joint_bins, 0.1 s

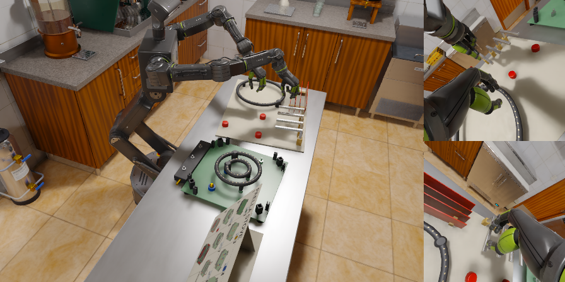R joints 104 17 -103 51 74 -73 56, 697 -181 1054, -3 -5 -100, 94 -34 -1, 24, tips 15 27 125, 24 66 125, 6 66 126, -10 40 66, -21 39 60. L joints 114 7 -113 83 92 -45 48, 538 -96 1035, -3 -5 -100, -83 55 -1, 23, tips 15 -28 124, 24 -66 126, 7 -66 125, -10 -40 66, -22 -39 59. Torso joints 411. Base. Camera 320 -1601 1948, 0 76 -65, 100 3 3

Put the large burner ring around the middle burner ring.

128 132 129 135 128 130 125 63 128 128 128 128 128 128 128 128 128 128 128 128 128 128 128 130 129 126 130 125 127 136 61 128 128 128 128 128 128 128 128 128 128 128 128 128 128 128 128 128 128 128
